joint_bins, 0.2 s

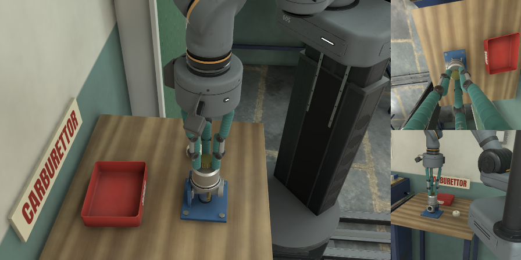R joints -19 -4 32 106 -13 49 104, 546 191 129, 0 0 -100, 100 -7 0, 24. Torso joints 850. Base. Camera 808 557 619, -40 -61 -68, -83 55 0

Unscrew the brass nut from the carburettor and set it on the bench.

138 113 128 127 128 128 49 1 128 128 128 128
